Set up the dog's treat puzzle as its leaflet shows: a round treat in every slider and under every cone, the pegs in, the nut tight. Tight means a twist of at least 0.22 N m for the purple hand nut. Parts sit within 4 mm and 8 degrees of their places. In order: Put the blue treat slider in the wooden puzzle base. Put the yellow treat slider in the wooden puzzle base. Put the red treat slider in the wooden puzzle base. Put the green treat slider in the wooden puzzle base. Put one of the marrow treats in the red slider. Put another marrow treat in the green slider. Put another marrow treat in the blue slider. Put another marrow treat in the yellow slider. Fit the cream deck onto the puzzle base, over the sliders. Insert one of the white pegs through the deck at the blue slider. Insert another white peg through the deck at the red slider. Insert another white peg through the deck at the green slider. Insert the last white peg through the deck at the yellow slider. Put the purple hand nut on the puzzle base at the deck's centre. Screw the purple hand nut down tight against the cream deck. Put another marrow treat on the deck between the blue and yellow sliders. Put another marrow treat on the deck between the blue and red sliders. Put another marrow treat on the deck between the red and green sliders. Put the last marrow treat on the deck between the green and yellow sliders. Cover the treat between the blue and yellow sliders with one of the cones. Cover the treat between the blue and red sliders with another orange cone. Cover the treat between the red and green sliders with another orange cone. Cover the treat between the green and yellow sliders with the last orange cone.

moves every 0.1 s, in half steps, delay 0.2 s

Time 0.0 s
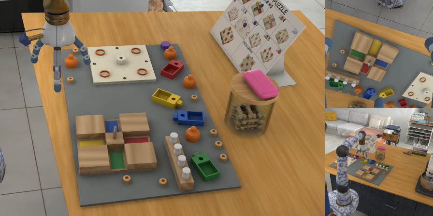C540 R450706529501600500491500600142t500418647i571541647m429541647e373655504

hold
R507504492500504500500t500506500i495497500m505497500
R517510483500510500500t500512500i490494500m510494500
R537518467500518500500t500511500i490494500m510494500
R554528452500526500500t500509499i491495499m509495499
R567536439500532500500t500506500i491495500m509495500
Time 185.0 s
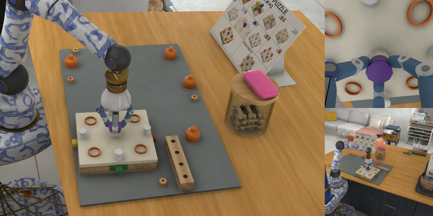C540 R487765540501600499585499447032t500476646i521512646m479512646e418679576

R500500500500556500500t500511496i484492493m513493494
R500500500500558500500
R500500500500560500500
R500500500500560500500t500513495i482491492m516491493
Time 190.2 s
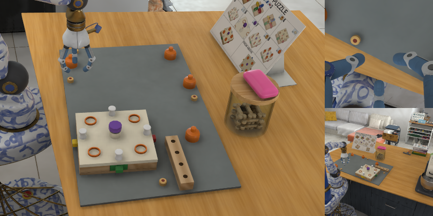C540 R448760608499600497529498404050t500467647i529516646m471517646e374680582

R486560523504476502500
R495544510504486502500
R498528504502492502500
R498514500
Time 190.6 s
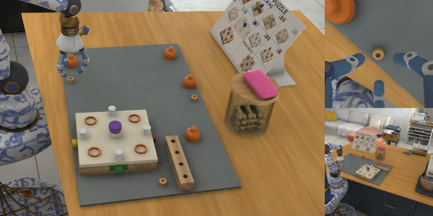C540 R442773619499600497553498415050t500467647i529516646m471517646e378679582

hold
hold
hold
hold
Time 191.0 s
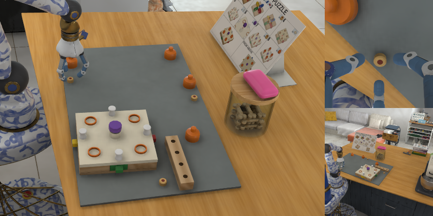C540 R442777619498600498556500417050t500467647i529516646m471517646e381678583

R502506500t500504500i497499500m503498500
R502514500t500505500i496498500
R502520500500500498500t500505500i496498500m504498500
R500522500t500505500i496498500m504498500
R500516500t500505500i496498500m504498500
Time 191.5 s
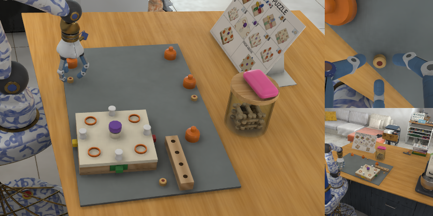C540 R442778619498600498556500417045t500470647i527515646m473516646e382678583

R500510500t500505500i496498500m504498500
Rt500505500i496498500m504497500
Rt500505500i496498500
Rt500505500i496498500m504497500
